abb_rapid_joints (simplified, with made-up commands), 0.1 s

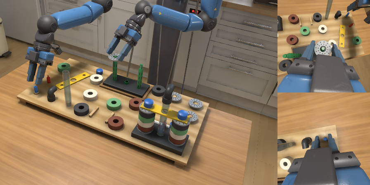R joints 11 17 77 6 -65 -12, 645 -306 100, 50 -1 -87, -1 -100 0, 30. L joints -49 -8 116 -22 -69 30, 422 -64 182, 66 -23 -72, -34 -94 -1, 59. Torso joints 730. Base. Camera 1306 383 741, -75 -27 -60, -40 91 8
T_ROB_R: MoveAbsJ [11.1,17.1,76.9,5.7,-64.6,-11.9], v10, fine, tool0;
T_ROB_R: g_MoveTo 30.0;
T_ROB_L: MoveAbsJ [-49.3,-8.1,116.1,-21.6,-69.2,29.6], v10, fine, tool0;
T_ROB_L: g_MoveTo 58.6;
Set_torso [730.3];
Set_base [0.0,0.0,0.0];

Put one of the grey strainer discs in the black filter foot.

T_ROB_R: MoveAbsJ [11.1,17.2,76.8,5.7,-64.5,-11.9], v10, fine, tool0;
T_ROB_L: MoveAbsJ [-49.2,-8.8,112.7,-22.1,-65.4,31.2], v150, fine, tool0;
T_ROB_L: g_MoveTo 49.7;
Set_base [0.0,0.2,0.0];
